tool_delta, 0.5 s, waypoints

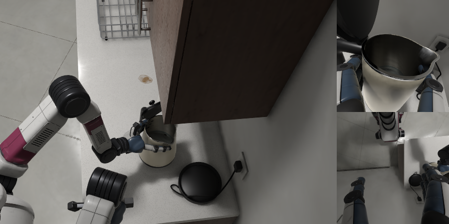R -59 1046 317, 0 100 0, -15 0 99, 126, tips 0 -75 145, 23 74 147, 0 74 147, -23 74 147. L 77 1363 750, 82 33 47, 54 -13 -83, 123, tips 0 70 146, 23 -64 147, 0 -70 147, -23 -73 147. Camera 2463, 7 84 53, 100 -9 0

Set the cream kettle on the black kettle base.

R502499500500500500500 L509653578536512494486t500475505i500519503m500518504r500518505
